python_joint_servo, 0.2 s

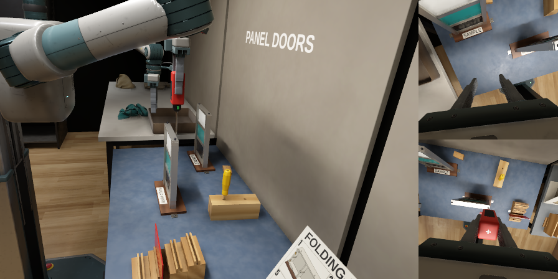R joints 112 31 -89 117 -68 93 -94, 479 -96 483, 0 0 -100, 2 -100 0, 42. L joints 104 62 -108 135 -89 81 -118, 437 298 308, 1 0 -100, -16 -99 0, 64. Torso joints 795. Base. Camera 318 -1051 676, 27 90 -35, 96 -26 8
right.servo_j([1.957, 0.535, -1.546, 2.044, -1.179, 1.618, -1.637])
right.gripper.move(0.042)
left.servo_j([1.819, 1.084, -1.881, 2.350, -1.561, 1.420, -2.053])
left.gripper.move(0.064)
torso.move(0.795)
base.move(0.000, 0.000, 0.000)

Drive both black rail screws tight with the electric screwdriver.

right.servo_j([1.935, 0.544, -1.552, 2.065, -1.198, 1.600, -1.628])
right.gripper.move(0.031)
